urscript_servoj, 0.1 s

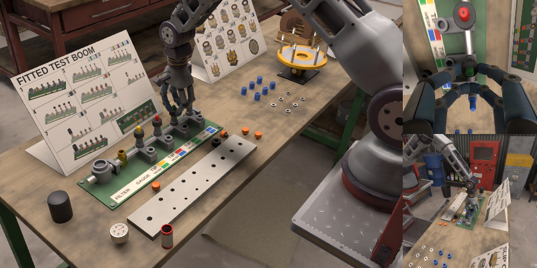R joints 3 52 90 0 39 1, 849 -32 894, -1 0 -100, 100 -6 -1, 22, tips 19 -19 146, 18 19 146, -18 5 141, -18 -5 141. Torso joints 504. Base. Camera 162 734 1576, 48 -63 -61, -78 -63 3
servoj([0.0510, 0.8995, 1.5753, -0.0004, 0.6724, 0.0097])
rq_move(211)
set_thumb([0.019, -0.019, 0.146])
set_index([0.018, 0.019, 0.146])
set_middle([-0.018, 0.005, 0.141])
set_ring([-0.018, -0.005, 0.141])
set_torso([0.504])
set_base([0.000, 0.000, 0.0000])

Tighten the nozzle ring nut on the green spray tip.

servoj([0.0481, 0.8886, 1.6013, 0.0039, 0.6570, 0.4541])
rq_move(241)
set_thumb([0.019, 0.014, 0.128])
set_index([0.018, -0.026, 0.117])
set_middle([-0.018, -0.026, 0.119])
set_ring([-0.018, 0.024, 0.121])
set_base([0.000, 0.000, 0.0001])
